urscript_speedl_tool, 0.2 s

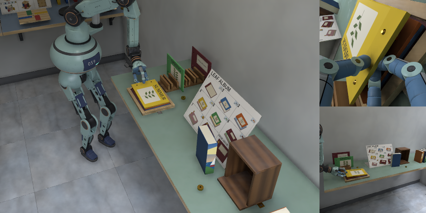R -99 1152 1736, 29 40 -87, -12 92 38, 2, tips 0 -11 144, 6 6 145, -4 6 146. Base. Camera 1198, 0 61 79, 100 0 0

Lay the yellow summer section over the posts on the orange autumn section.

speedl(in_tool([0.000, 0.000, 0.000, 0.00, 0.00, 0.00]), a=5)
rq_move(196)
set_thumb([0.000, -0.142, 0.049])
set_index([0.161, 0.096, 0.075])
set_middle([-0.172, 0.096, 0.080])
set_base([0.000, 0.000, 0.00])
